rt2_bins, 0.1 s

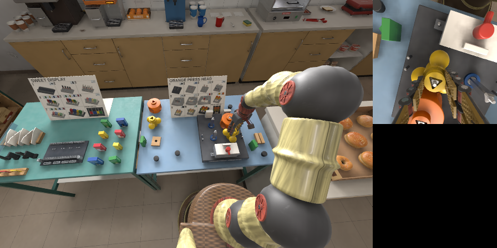R 514 -80 146, 0 -1 -100, -45 89 0, 40. Base. Camera 47 195 929, 53 3 -84, 6 -100 0

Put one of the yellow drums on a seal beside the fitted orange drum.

0 128 128 128 128 128 128 148 128 128 128
